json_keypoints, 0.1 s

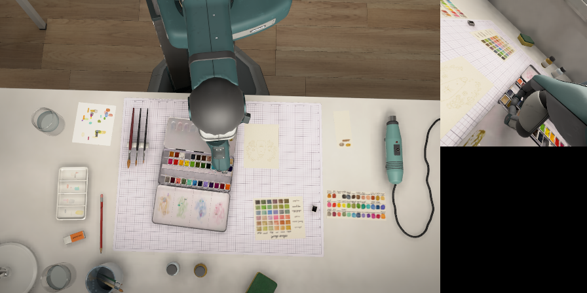R 384 -48 769, -12 9 -99, 95 -28 -14, 0, tips 18 37 106, 19 52 108, 6 43 74. Camera 573 -121 2021, -18 6 -98, 29 96 0
{"arm": {"points": [398.4, -58.4, 888.1, 375.0, -44.9, 770.7, 394.0, -50.5, 768.0], "thumb": [17.9, 37.1, 106.2], "index": [19.3, 51.6, 107.5], "middle": [6.2, 43.2, 74.0]}}

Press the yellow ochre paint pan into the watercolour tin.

{"arm": {"points": [399.5, -58.0, 884.9, 375.5, -45.1, 767.6, 394.5, -50.7, 764.8], "thumb": [17.8, 39.3, 106.3], "index": [19.3, 51.6, 107.3], "middle": [6.1, 43.3, 73.6]}}
